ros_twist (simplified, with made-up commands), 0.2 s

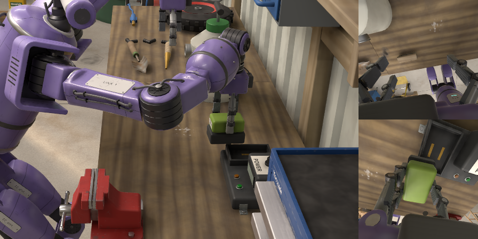R 612 -154 142, -1 0 -100, 7 -100 0, 60. L 461 162 284, 0 0 -100, 0 -100 0, 128. Camera 334 -1694 957, 8 88 -46, 100 -7 3

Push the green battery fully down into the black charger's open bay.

right_twist: {linear: {x: 0.178, y: -0.095, z: -0.008}, angular: {x: -0.01, y: 0.00, z: -0.26}}
right_gripper: {position: 0.050}
left_twist: {linear: {x: 0.000, y: 0.000, z: 0.000}, angular: {x: 0.00, y: 0.00, z: 0.00}}
left_gripper: {position: 0.128}
